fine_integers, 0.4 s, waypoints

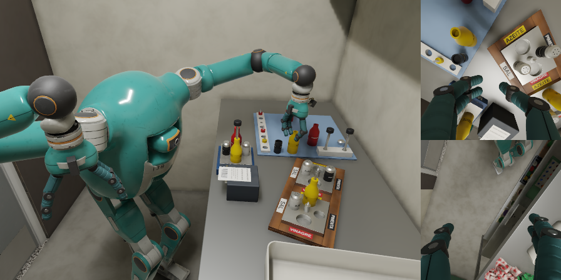R 271 -387 286, 0 0 -100, 50 87 0, 126, tips 0 -75 146, 12 74 147, -12 74 147. L 491 334 160, -2 3 -100, 85 -52 -3, 28, tips 0 23 145, 12 -22 146, -12 -22 147. Base. Camera 726 -614 707, -46 72 -53, 84 54 0
27068,-38662,28555,8133,30303,20,12610,0,-7490,14558,1152,7365,14673,-1152,7365,14673,49089,33396,15999,-27086,-15166,54,2763,0,2283,14538,1152,-2181,14615,-1151,-2200,14688,0,0,0

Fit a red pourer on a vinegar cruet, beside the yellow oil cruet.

27063,-38661,28563,8131,30298,-3,12610,0,-7487,14560,1151,7360,14675,-1152,7360,14675,42086,42663,14087,-27118,-15189,30,2785,0,2242,14557,1151,-2193,14610,-1152,-2188,14693,0,19,0
